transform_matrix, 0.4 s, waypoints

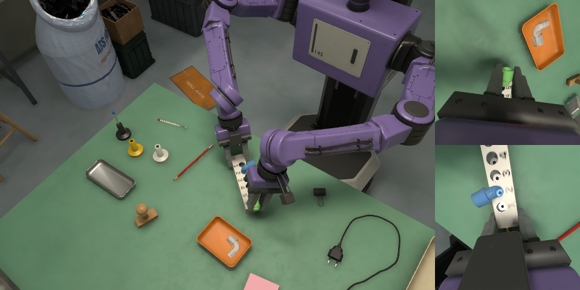R 603 -21 22, 20 32 -92, 82 -58 -2, 40. L 698 125 59, 33 -6 -94, 73 -61 30, 21. Camera 1043 396 933, -39 -44 -81, -67 74 -8
right matrix: 0.539 0.818 0.202 0.603 0.752 -0.575 0.322 -0.021 0.380 -0.022 -0.925 0.022; gripper: 0.040
left matrix: 0.597 0.730 0.333 0.698 0.786 -0.614 -0.062 0.125 0.159 0.299 -0.941 0.059; gripper: 0.021

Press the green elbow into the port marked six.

right matrix: 0.548 0.814 0.192 0.605 0.745 -0.580 0.330 -0.019 0.380 -0.037 -0.924 0.022; gripper: 0.030
left matrix: 0.835 0.471 0.286 0.698 0.525 -0.836 -0.158 0.115 0.164 0.282 -0.945 0.043; gripper: 0.000
